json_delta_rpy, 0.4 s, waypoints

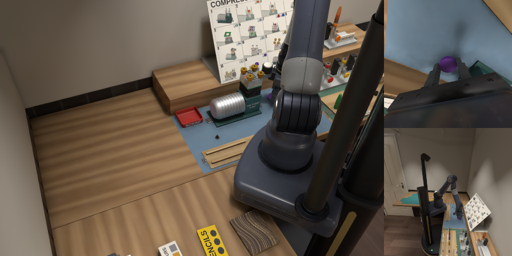R 196 -340 33, 14 2 -99, -18 98 0, 41. Base. Camera -31 794 964, 32 -63 -71, -89 -46 1

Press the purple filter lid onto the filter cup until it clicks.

{"arm": {"position": {"x": -0.3, "y": 2.1, "z": 130.3}, "rotation": {"roll": -0.1, "pitch": 0.0, "yaw": 0.5}, "grip": 0.28}, "base": {"forward": 0.0, "left": 0.1, "turn_left": 0.0}}
